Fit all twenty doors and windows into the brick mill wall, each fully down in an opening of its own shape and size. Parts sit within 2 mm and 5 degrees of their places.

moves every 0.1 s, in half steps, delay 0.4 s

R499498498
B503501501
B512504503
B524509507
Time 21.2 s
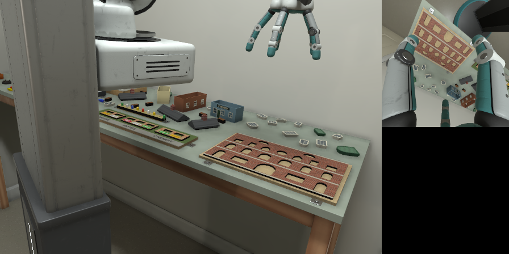C520 R558518445500600500442500581158t500410647i585472647m553573647r447573647l415472647e478401414

B535513510
B542515511
R502502503 B545516511
B543516511
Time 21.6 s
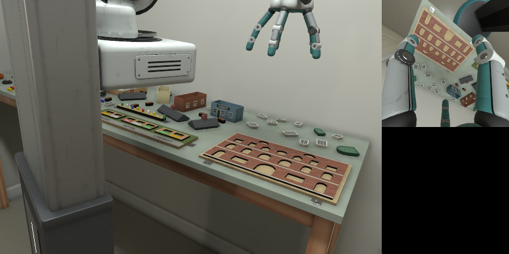C520 R559518448500600500441500581158t500410647i585472647m553573647r447573647l415472647e479401416

B538514511
B529510509
B518506505
hold
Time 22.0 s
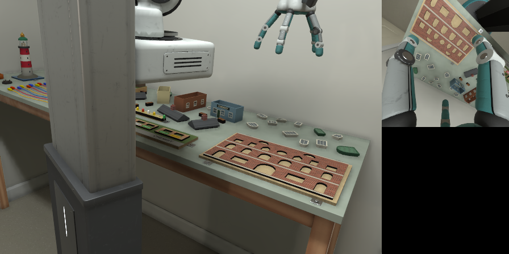C520 R569518468500600500439500579158t500410647i585472647m553573647r447573647l415472647e489401432

hold
hold
hold
hold
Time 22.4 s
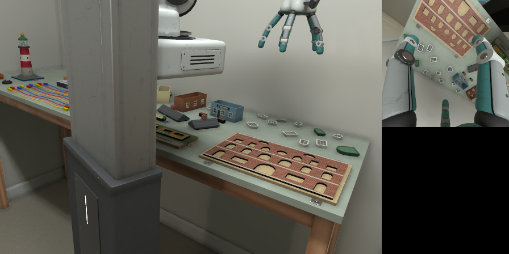C520 R574518481500600500437500578158t500410647i585472647m553573647r447573647l415472647e495401444

hold
hold
hold
R503504501t500501500i499500500l501500500
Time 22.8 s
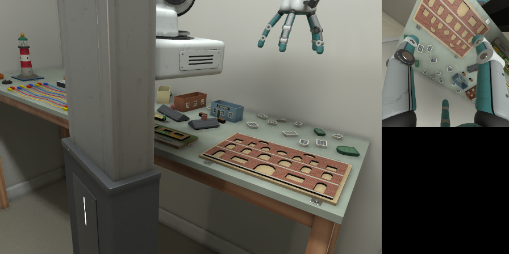C520 R574518479500600500437500578158t500410647i585472647m553573647r447573647l415472647e496401444

R508510504500498500500t500504500i496501500m498497500r502497500l504501500
R518522509500496500500t500507500i493502500m496494500r504494500l507502500
R527532515500494500500t500509500i491503500m494492500r506492500l509503500
R534538521500494500500t500510500i491503500m494492500r506492500l509503500
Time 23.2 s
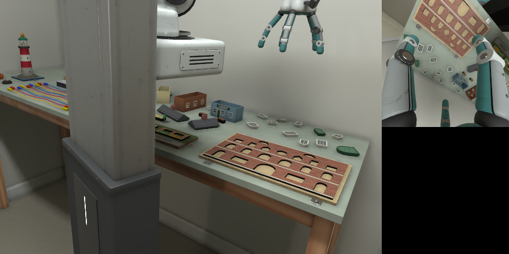C520 R574518480500600500437500578158t500410647i585472647m553573647r447573647l415472647e496401444

R535542522502494499500t500508500i490503500m494492500r506492500l510503500
R536542521502494499500t500506500i490503500m494491500r506491500l510503500
R535542519500494500500t500505500i490504500m494491500r506491500l510504500
R534542521500492500500t500506500i490504500m494491500r506491500l510504500
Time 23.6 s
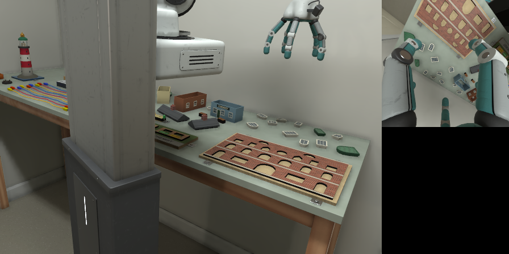C520 R578524483500600499435500576145t500419647i576475647m547565647r453565647l424475647e502402447

R531542520502492499500t500507500i490504500m494491500r506491500l510504500
R531542520502494499500t500508500i489503500m493491500r507491500l510503500
R532542519502494499500t500508500i489503500m493491500r507491500l511503500
R532542519500494500500t500508500i489503500m493491500r507491500l511503500
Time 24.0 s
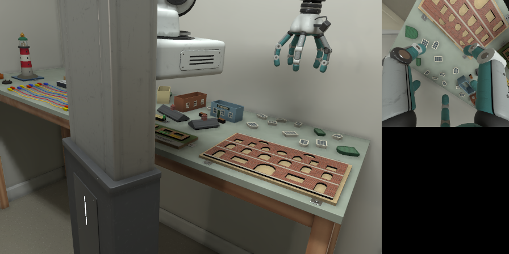C520 R586533488499600499431500572122t500428647i564479647m540555647r460555647l436479647e513407453

R531542520499494498500t500509500i489504500m493491500r507491500l511504500
R530542518501494497500t500508500i489504500m493491500r507491500l511504500
R530542518502494499500t500509500i489504500m493491500r507491500l511504500
R529542517502494499500t500510500i494502500m497495500r503495500l506502500
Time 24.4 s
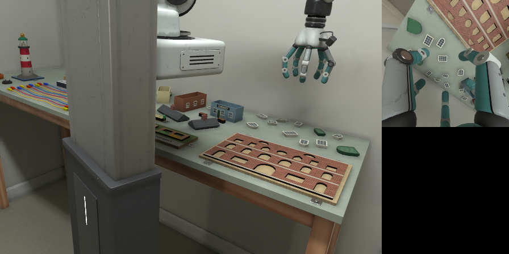C520 R593543493499600500427499569098t500438647i551483647m532544647r468544647l448483647e524412458

R529542517502494499500t500511500i496501500m497496500r503496500l504501500
R529542517500494500500t500511500
R529542517500494500500t500506500
R527542518t500502499i497501499m498498499r502498499l503501499
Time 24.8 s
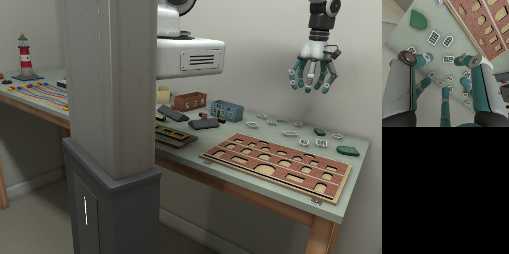C520 R599551497500600500425500566076t500447647i540487647m525534647r475534647l460487647e532420463

R527542518502496499500t500502500i500500499m500500499r500500499l501500500
R526542516502494499500t500502500
R527542515501494497500i501500500m501501500r499501500l499500500
R527542515499494498500
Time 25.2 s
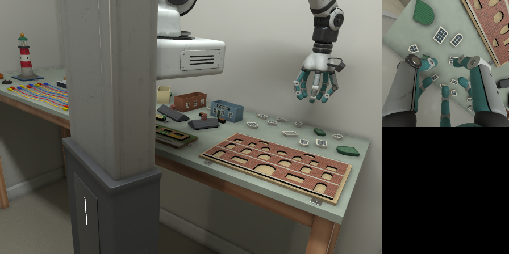C520 R606561501499600500422500562061t500460647i536488647m522531647r478531647l463488647e540428467

R526542516500494500500
R526542516502494499500
R526542516502496499500
R526542516500496500500
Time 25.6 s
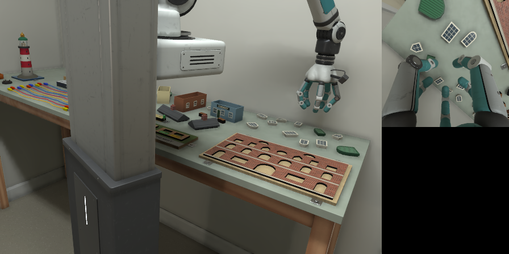C520 R613572505500600500419500559059t500462647i536488646m522531646r478531646l464488647e546437471

R525542515500494500500
R522540514
R517536510502496499500
R510524508
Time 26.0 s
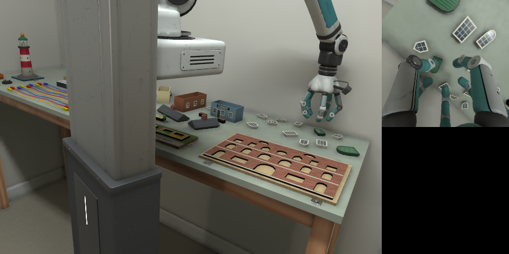C520 R619581509499600500417500556059t500462647i536488646m522531646r478531646l464489647e552448474

R504512502
R502504499
hold
hold
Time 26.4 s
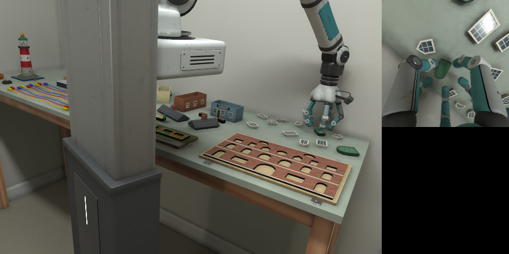C520 R623590512499600500415499553059t500462647i536488646m522531646r478531646l464489647e556458476

hold
hold
hold
R498496497
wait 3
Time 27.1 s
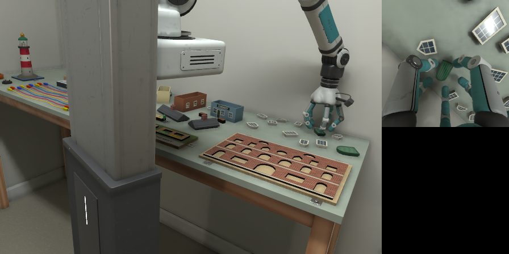C520 R624591512500600500415500553059t500462647i536488646m522531646r478531646l464489647e556460477

R499506498
R499514498
R499518498
R499516498t500502500i499500500m500499500r501499500l502500500
R499510498t500506500i496501500m498497500r502497500l505501500
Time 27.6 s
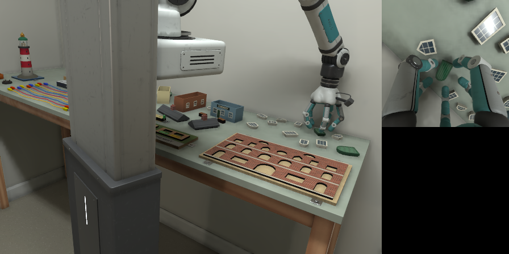C520 R624591512500600500415500553059t500462647i536488646m522531646r478531646l464489647e556460477

R499504498
Rt500506500i496501500m497497500r502497500l505502500
Rt500506500i496501500m497497500r502497500l505502500
Rt500505500i496501500m498497500r502497500l505502500
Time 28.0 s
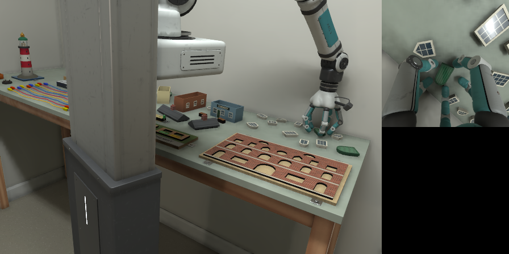C520 R624595512500600500415500553058t500464647i536489646m522530646r478530646l465489647e557463477

Rt500506500i499500500m498496500r502496500l502501500
Rt500501499i501500500m498496500r499500500l500500499
Rm497497501
Rm497497501
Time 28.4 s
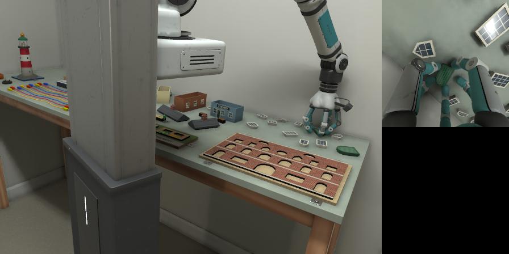C520 R624595512500600500415500553047t500472647i531490647m519526646r481527646l470490647e557463477

Rm497496500
Rt500499500m496495499
Rm496495500
Rm497496500
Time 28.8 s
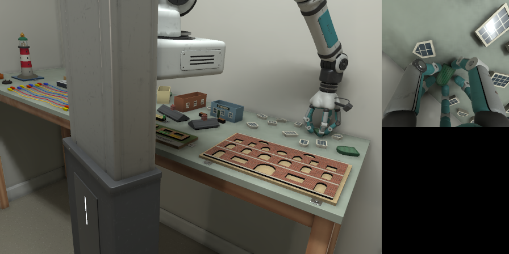C520 R624595512500600500415500553043t500473646i532490647m516523647r480527647l471490646e557463477

Rm497495500l499500500
Rm497495500
Rt500499500m497495499
Rt500502500i496501499m498497498r503497499l504501499
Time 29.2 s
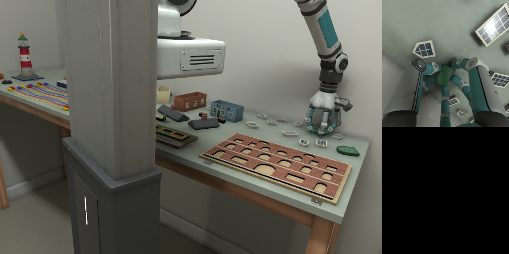C520 R624595512500600500415500553039t500472646i532490647m512518647r480527647l470490646e557463477

R498492497500502500500t500503499i495502498m498497497r504496498l505502498
R495482493
R490472478500504500500i496501499r502497499l504502499
R482466456500506500500r501497499
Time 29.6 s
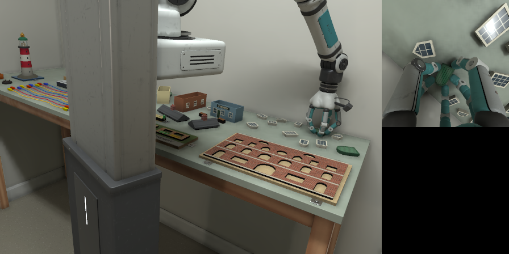C520 R624595512500600500415500553037t500471646i532490647m510514648r480527647l469490646e557463477

R472468427500510500500
R463476409500514500500
R458482398500516500500
R457486396500516500500
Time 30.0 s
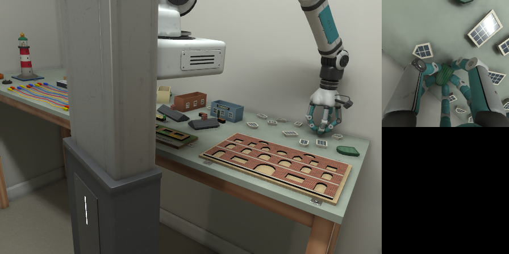C520 R622591509500600500416500555035t500473646i531490646m510514646r481526646l471490646e557459476

R456488394500516500500
R456490394498516501500
R458490393498516501500
R459492395498516501500
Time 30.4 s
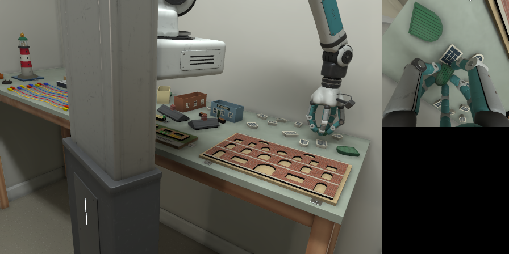C520 R614587490500600500422500563035t500472646i531490646m510514646r481526646l471490646e554446467

R456494394500516500500
R456498394500516500500
R456500394498516501500r501497499l503503498
R457500396498516501500
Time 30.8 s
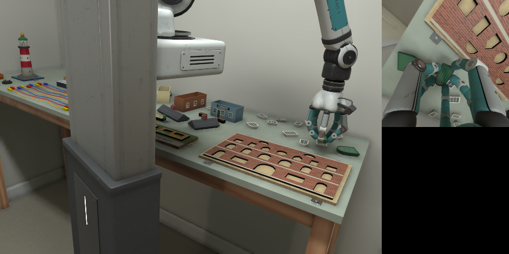C520 R607585470500600500429500571035t500472646i531490646m510514646r481526646l471490646e552437456

R457502396499516498500
R456504394500516500500
R457506396498516501500
R458508400498516501500
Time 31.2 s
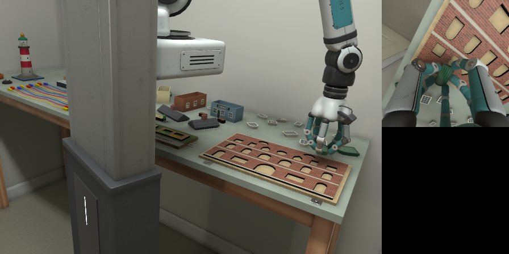C520 R596585444500600500440500580035t500473646i531490646m510514646r481526646l471490646e550432443

R461512412498514501500
R470514428497510499500
R480514458497506499500
R490510482500504500500
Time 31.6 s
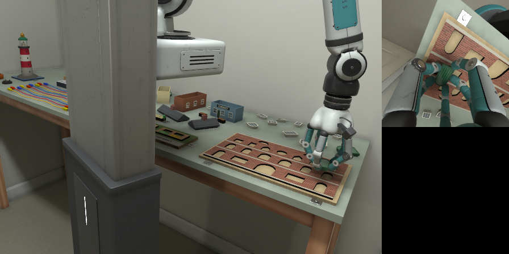C520 R587586422500600501450500587035t500473646i531490646m510514646r481526646l471490646e548430429

R497504495
hold
Rt500503499i496500498m499497499r500497499
hold
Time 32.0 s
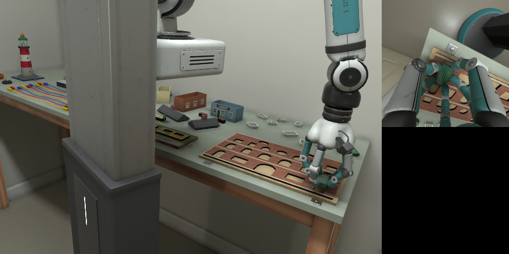C520 R582589409500600500456500590035t500473646i531490646m510514646r481526646l471490646e547431419

hold
hold
R498500501
hold
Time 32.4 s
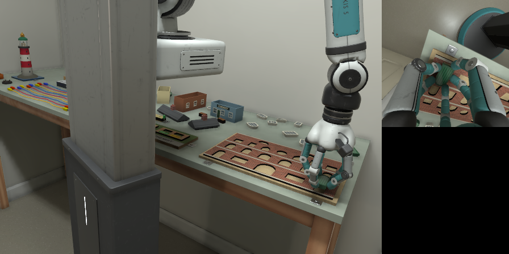C520 R582590409500600500456500590035t500473646i531490646m510514647r481526646l470490646e547432419

R498498501
R498498501
hold
hold
R498504501
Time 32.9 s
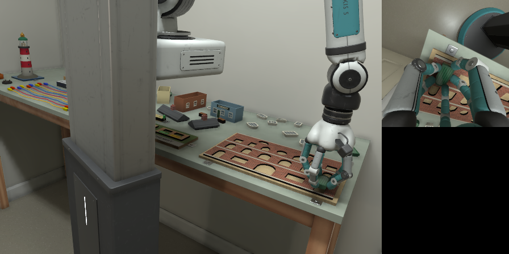C520 R582590409500600500456500590035t500473646i531490646m510514647r481526646l470490646e548432419

R496508501t500502499i497500499m499498499l503502499
R496510501t500501500i499500500m500499500r500499500l501501500
R497508499t500499500i501500500m500501500r500501500l499500500
R498506501r499501500
R498504501t500499500i501500500m501501500l499500500
Rt500499500i501499500r499501500l499500500
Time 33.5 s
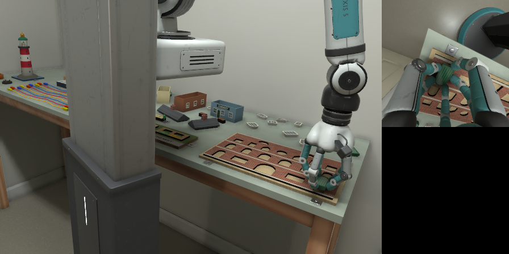C520 R582591409500600500456500590035t500473646i531490646m510514647r481526646l470490646e548432419

Rt500496500i503499500m502502500r498503500l497499500
Rt500494500i505498500m504506500r497504500l494498500
Rm506508500
Rt500497500m507509500r499502500l497499500
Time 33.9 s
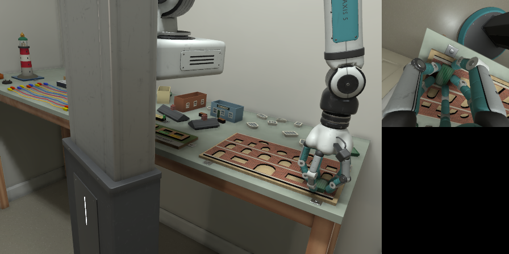C520 R582593409500600500456500590038t500472646i532490646m511516647r480527646l469490646e549434418

Rt500498500i500500501m507509500r501500500l500500501
Ri498501500r501499500l501501500
R498492501r501498500l502501500
R500484507500498500500t500498500i499500500m502503500r500500501l501500500
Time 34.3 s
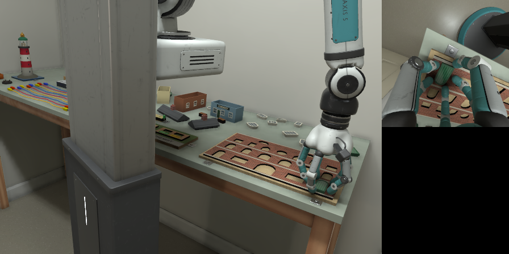C520 R582593409500600500456500590048t500466646i536488646m514520647r478530646l465488646e549434418

R505474528500496500500
R509470552500492500500
R516474579500488500500
R521480597500486500500
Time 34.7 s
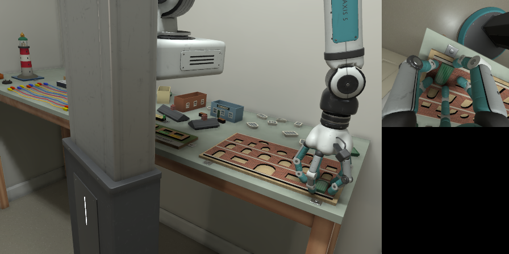C520 R582592409500600500456500590056t500464646i535489646m521529647r478530646l465488646e549433418

R525486607500486500500
R525490609500484500500
R525496609502484499500
R523500608502484499500
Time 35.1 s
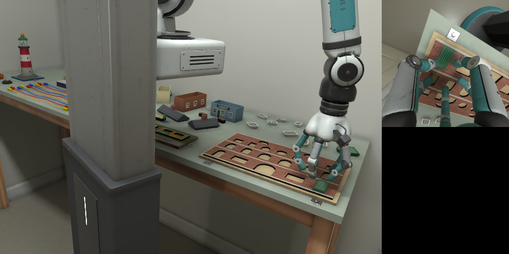C520 R584587420500600500451500587059t500463646i535488647m522530647r478531647l465488647e547429426

R523502608502484499500
R523506608502484499500
R523510608500486500500
R523514603501486502500
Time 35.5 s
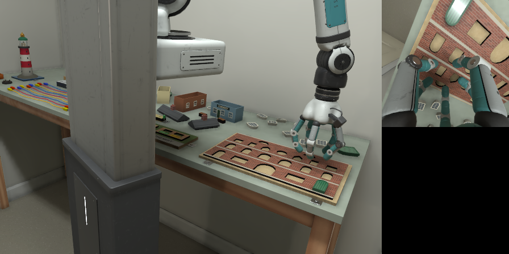C520 R590585443500600499442500581059t500463646i535488647m522530647r478531647l465488647e548429441

R520516593503486501500
R517516574502490499500
R509514545502494499500
R504508519
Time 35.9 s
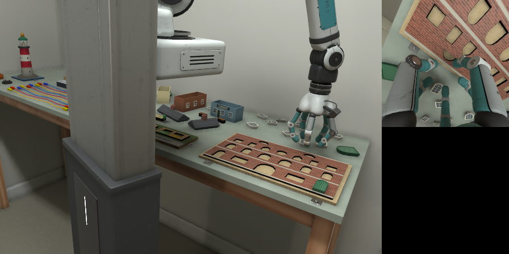C520 R595587467500600499433501574059t500463646i535488647m522530647r478531647l465488647e550434455

R501502504502498499500
hold
R499500498
hold
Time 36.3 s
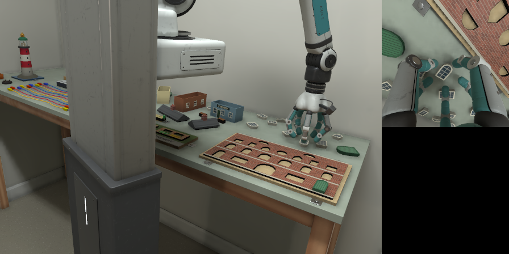C520 R599590483500600499427500569059t500463646i535488647m522530647r478531647l465488647e551439464

hold
hold
hold
R499498496
hold
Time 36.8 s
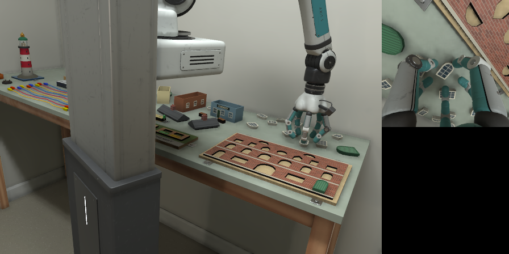C520 R599591484500600500427500568059t500463646i535488647m522530647r478531647l465488647e551440465

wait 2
R497506499
R499514498
R499518498
R499514498t500501500i499501500m499498500r502498500l501501500
R499508498t500504500i495502500m497496500r504495500l505502500
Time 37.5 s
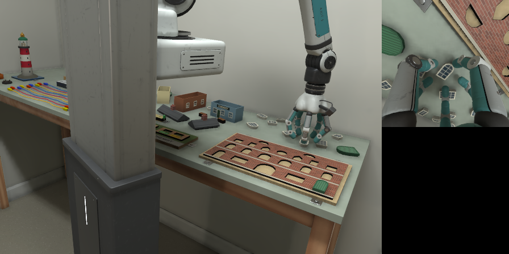C520 R599591483500600500427500568059t500463646i535488647m522530647r478531647l465488647e551440465

R499504498m497496500
R499502498t500504500i495501500m497496500r503495499l505502500
Rt500504500i495501500m497496500r503495499l505502500
Rt500504501i499500500m497496500r501499500l501500500
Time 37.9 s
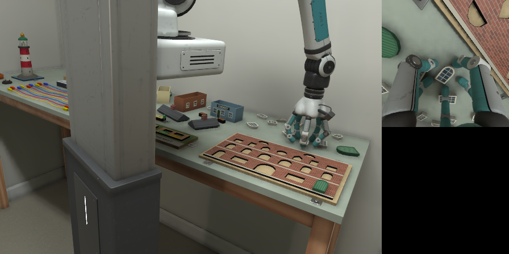C520 R599595483500600500427500568057t500463646i535489647m522530647r479530647l465489647e553443465

Rt500504501i500500499m497496500l500500499
Rt500505500m497495500
Rt500506500m497495500
Rt500506499m497495499
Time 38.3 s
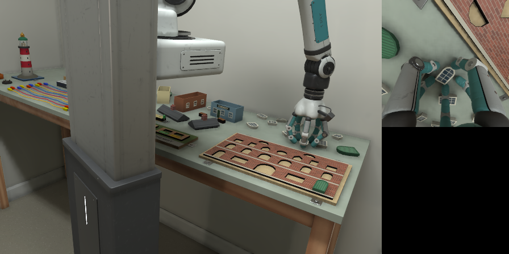C520 R599595483500600500427500568046t500469646i531490647m518525647r482525647l470490647e553443465

Rt500506499i501500500m496495499l499500500
Rt500505500
Rt500501500i499500500m499499500r502497499l501501500
Rt500502499i495502499m497497498r504494498l505502499
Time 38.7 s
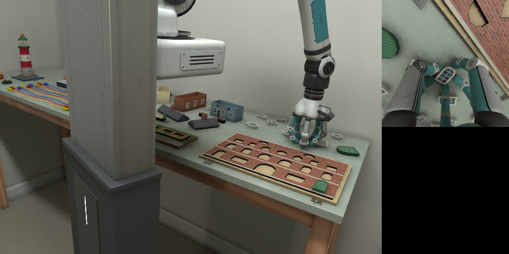C520 R599595483500600500427500568038t500475647i532490646m515519647r482526647l469490646e553443465

R499492498t500502498
R497484495500502500500t500503498r503495498l503501499
R493470483500508500500m498497498
R489462466500512500500
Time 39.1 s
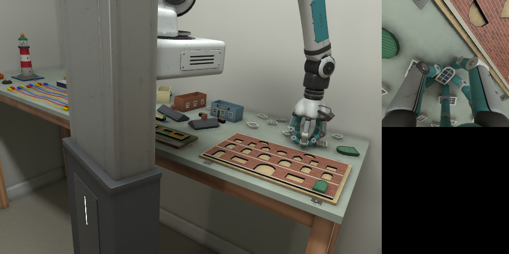C520 R599595483500600500427500568034t500478647i532490646m513518647r482525647l469490646e553443465

R481466445500520500500
R476476427500530500500
R471482416500534500500
R469488410500536500500
